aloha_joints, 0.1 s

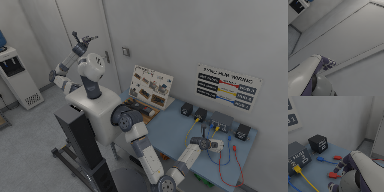R joints -30 46 25 109 19 -45 94, 458 -560 74, 63 20 -75, 33 -94 3, 14, tips 15 26 124, 15 67 126, 6 43 74, -10 40 66, -21 39 60. L joints 48 82 2 135 36 -99 152, 443 462 615, 100 1 3, 0 -98 18, 96, tips 15 12 123, 21 -106 124, 4 -106 125, -13 -107 122, -28 -104 102. Torso joints 722. Base. Camera -348 -709 1068, 59 53 -62, 61 -79 -9
[0.843, 1.433, 0.042, 2.349, 0.629, -1.733, 2.647, 1.00, 0.015, 0.012, 0.123, 0.021, -0.106, 0.124, 0.004, -0.106, 0.125, -0.013, -0.107, 0.122, -0.028, -0.104, 0.102, -0.515, 0.798, 0.440, 1.904, 0.333, -0.793, 1.649, 0.15, 0.015, 0.026, 0.124, 0.015, 0.067, 0.126, 0.006, 0.043, 0.074, -0.010, 0.040, 0.066, -0.021, 0.039, 0.060, 0.722, 0.000, 0.000, 0.000]

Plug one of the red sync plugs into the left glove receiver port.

[0.829, 1.432, 0.050, 2.350, 0.625, -1.733, 2.649, 1.00, 0.015, 0.012, 0.123, 0.021, -0.106, 0.124, 0.004, -0.106, 0.125, -0.013, -0.107, 0.122, -0.028, -0.104, 0.102, -0.613, 0.864, 0.485, 1.783, 0.470, -0.602, 1.564, 0.15, 0.015, 0.026, 0.124, 0.015, 0.067, 0.125, 0.006, 0.043, 0.074, -0.010, 0.040, 0.066, -0.021, 0.040, 0.060, 0.723, 0.000, 0.000, 0.000]
